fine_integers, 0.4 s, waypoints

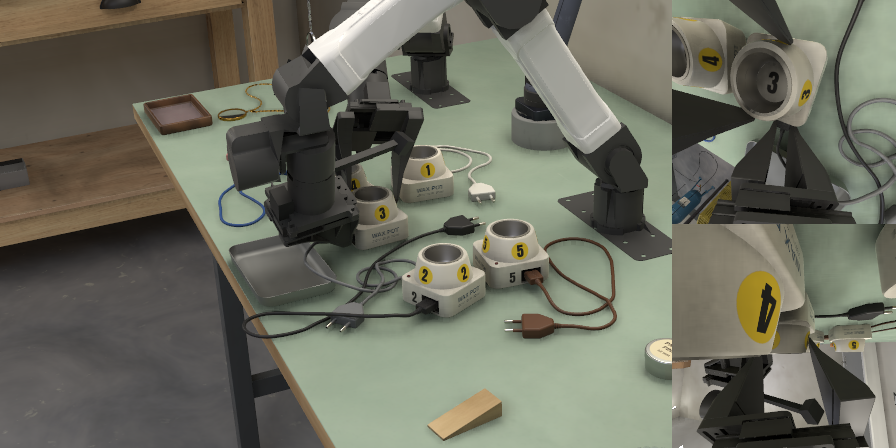R 352 178 857, 22 76 -61, -98 16 -15, 60. L 403 203 821, -6 -38 -92, -9 92 -38, 17. Camera 801 1421 1470, -27 -85 -44, -94 34 -7
35162,17781,85726,-15465,16953,5918,6042,40287,20280,82102,1151,-30012,5972,1677

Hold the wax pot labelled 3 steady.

35155,17784,85727,-15477,16941,5917,7498,40290,20361,82058,1209,-30030,5865,3177
